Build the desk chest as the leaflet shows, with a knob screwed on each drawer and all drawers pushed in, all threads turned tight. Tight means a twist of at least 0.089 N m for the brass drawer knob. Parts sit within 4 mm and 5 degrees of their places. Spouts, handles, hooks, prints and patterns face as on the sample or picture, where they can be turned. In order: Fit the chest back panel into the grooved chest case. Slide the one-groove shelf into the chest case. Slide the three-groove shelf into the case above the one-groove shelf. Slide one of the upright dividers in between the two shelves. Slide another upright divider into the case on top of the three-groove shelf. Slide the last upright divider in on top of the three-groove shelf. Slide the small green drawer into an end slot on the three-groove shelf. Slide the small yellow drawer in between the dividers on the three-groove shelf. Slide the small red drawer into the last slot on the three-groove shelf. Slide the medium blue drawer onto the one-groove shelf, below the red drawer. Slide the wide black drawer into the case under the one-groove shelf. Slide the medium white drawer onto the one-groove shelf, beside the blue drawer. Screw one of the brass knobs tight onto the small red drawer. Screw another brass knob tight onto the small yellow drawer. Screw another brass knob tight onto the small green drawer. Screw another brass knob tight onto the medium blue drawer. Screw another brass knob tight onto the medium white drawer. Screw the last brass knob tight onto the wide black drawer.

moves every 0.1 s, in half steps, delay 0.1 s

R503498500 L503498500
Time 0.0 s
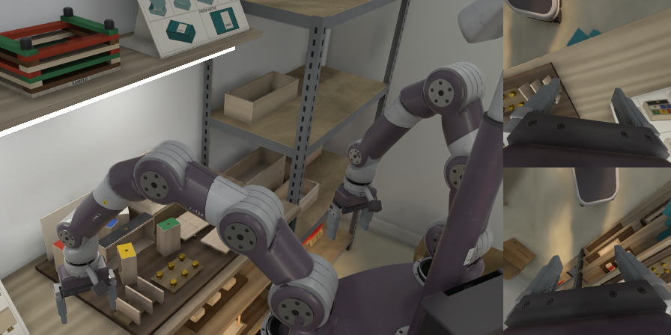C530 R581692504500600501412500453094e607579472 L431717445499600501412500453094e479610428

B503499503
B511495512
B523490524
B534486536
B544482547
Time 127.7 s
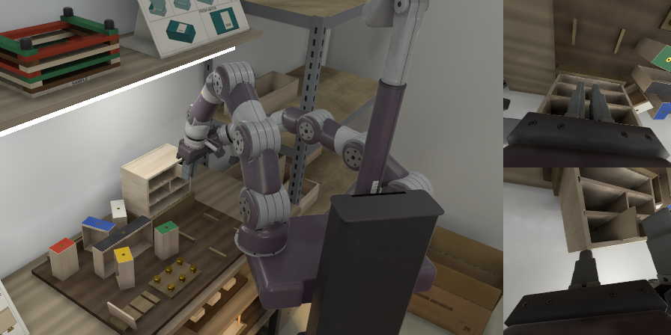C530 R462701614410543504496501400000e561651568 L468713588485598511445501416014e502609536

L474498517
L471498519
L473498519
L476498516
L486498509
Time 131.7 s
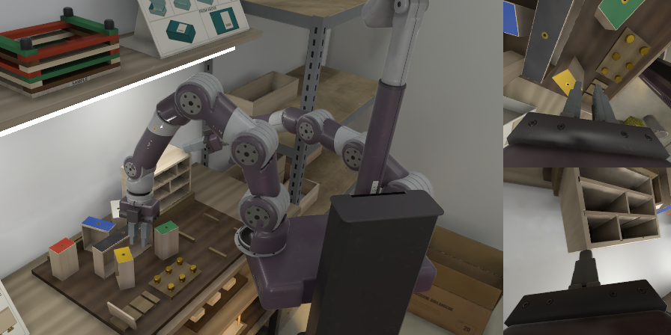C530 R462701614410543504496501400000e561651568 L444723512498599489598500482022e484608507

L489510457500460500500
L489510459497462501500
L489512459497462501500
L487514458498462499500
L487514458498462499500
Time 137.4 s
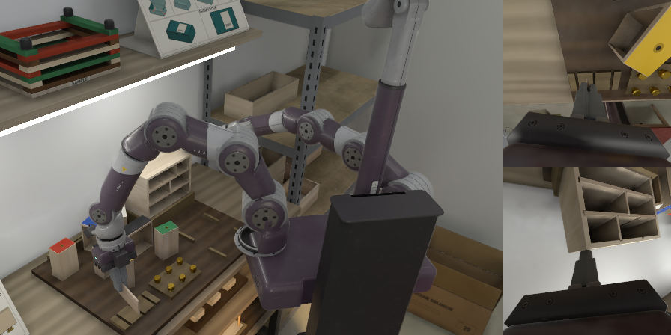C530 R462701614410543504496501400000e562650568 L438736485512599489575498566004e469621492

L529482535504540500500
L526482536504540500500
L524482536504538501500
L524482538504540501500
L524482538502540501500
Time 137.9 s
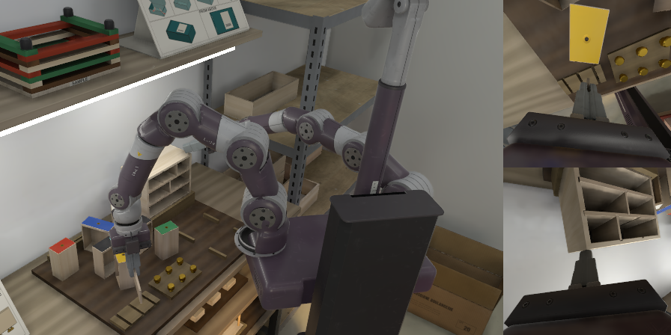C530 R462701614410543504496501400000e562650568 L445732495507599488594497535004e476615497

L524484538502538501500
L524484538503538499500
L524486538503540499500
L521484539502540501500
L521486539502540501500
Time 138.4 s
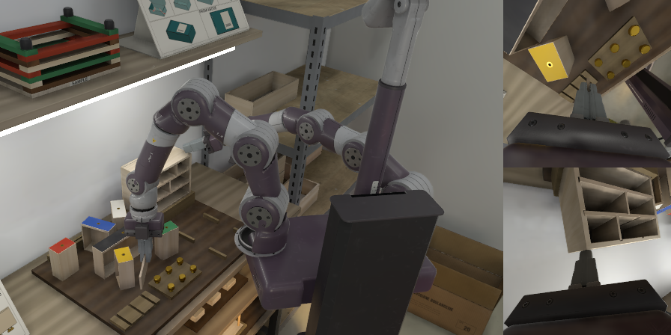C530 R462701614410543504496501400000e562651568 L451728505502599488600498499004e482610503

L521486539502540501500
L519486538503538499500
L519486540503538499500
L519486540502540501500
L519486540502540501500
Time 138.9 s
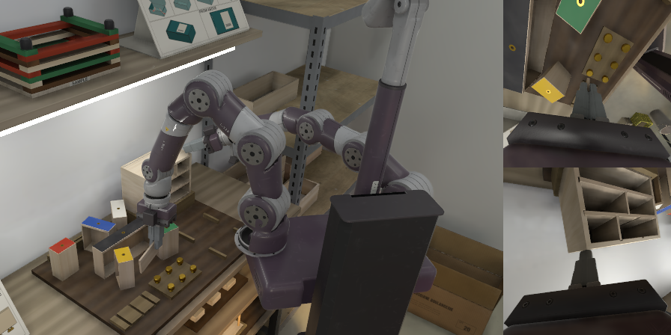C530 R462701614410543504496501400000e562651568 L456724515497599489593499464004e489606508

L519486540502540501500
L517486539502540501500
L517488539502540501500
L516488541500540500500
L516488541500538500500
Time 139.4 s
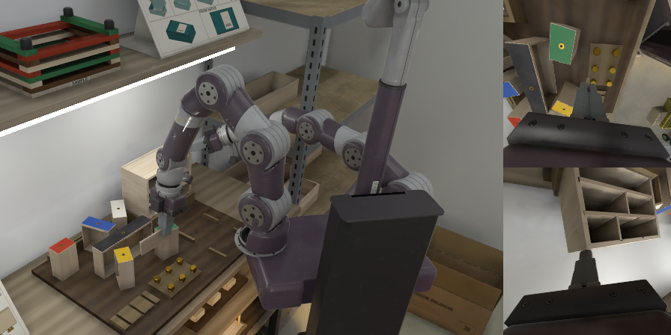C530 R462701614410543504496501400000e561651568 L460721526492599492574500433004e495604511

L516488541500538500500
L516488541502540501500
L515488543502540501500
L515490543502540501500
L515490543500540500500
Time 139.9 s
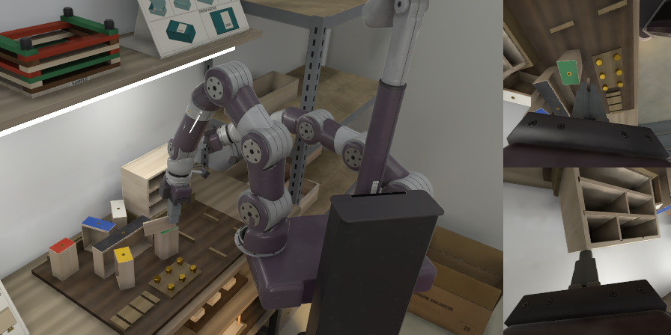C530 R462701614410543504496501400000e561651568 L464718537489599495546500411004e499602515

L513490542499540502500
L513490542499538502500
L513490544501538503500
L513490544501540503500
L513492544500540500500
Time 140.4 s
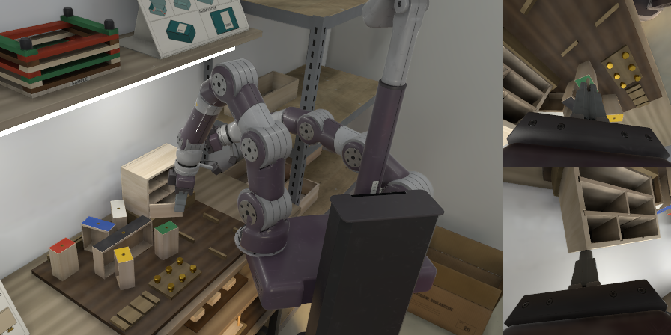C530 R462701614410543504496501400000e561651568 L467716548486599499512500401004e502602518

L510492545500540500500
L510492545502540501500
L510492545501540503500
L508494544501538503500
L506494545502540501500
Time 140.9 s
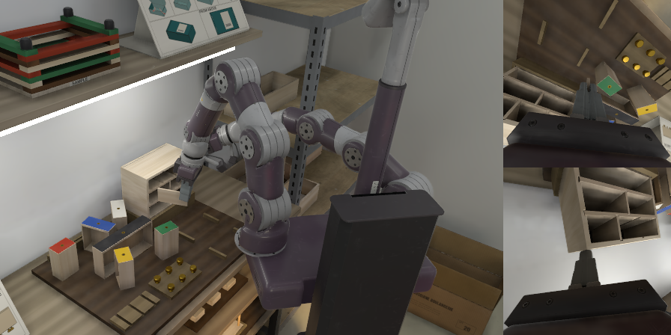C530 R462701614410543504496501400000e561651568 L470714560485599504476500403004e504602522

L504496543502540501500
L503496540502536501500
L503498531501528503500
L503498520501518503500
L501498509502510501500
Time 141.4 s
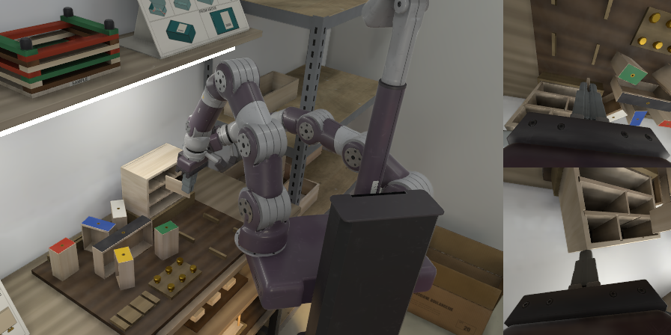C530 R462701614410543504496501400000e561651568 L470714570485598509447500415004e504603526

hold
hold
L503498499
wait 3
L503498497
hold
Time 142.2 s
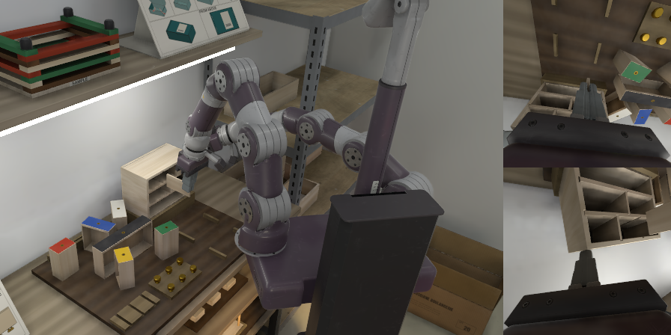C530 R462701614410543504496501400000e561651568 L470713571486598510445501416004e504604526

hold
hold
L492498503
L486496507
L484496509502498501500
L486496507
